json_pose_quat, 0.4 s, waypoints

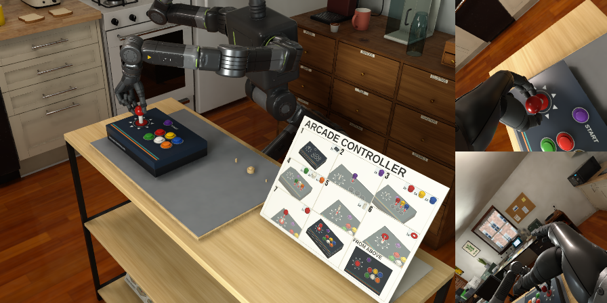R 396 -115 468, 34 94 -3, 93 -33 16, 96, tips 15 -12 123, 21 106 124, 4 106 125, -13 107 122, -28 104 102. L 602 179 120, -12 36 -93, -27 88 38, 37, tips 15 -20 125, 24 -73 126, 7 -73 125, -10 -40 65, -22 -40 58. Camera 1039 1645 909, -39 -75 -54, -89 46 0
{"right": {"position": [0.396, -0.115, 0.468], "rotation": [0.355, -0.552, -0.458, -0.599], "gripper": 0.096, "thumb": [0.015, -0.012, 0.123], "index": [0.021, 0.106, 0.124], "middle": [0.004, 0.106, 0.125], "ring": [-0.013, 0.107, 0.122], "little": [-0.028, 0.104, 0.102]}, "left": {"position": [0.602, 0.179, 0.120], "rotation": [0.031, 0.146, -0.970, -0.191], "gripper": 0.037, "thumb": [0.015, -0.020, 0.125], "index": [0.024, -0.073, 0.126], "middle": [0.007, -0.073, 0.125], "ring": [-0.010, -0.040, 0.065], "little": [-0.022, -0.040, 0.058]}}

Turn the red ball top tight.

{"right": {"rotation": [0.354, -0.553, -0.459, -0.599]}, "left": {"position": [0.602, 0.181, 0.120], "rotation": [0.116, 0.583, -0.789, -0.154], "gripper": 0.038, "middle": [0.006, -0.073, 0.125], "ring": [-0.010, -0.040, 0.066], "little": [-0.021, -0.039, 0.059]}}
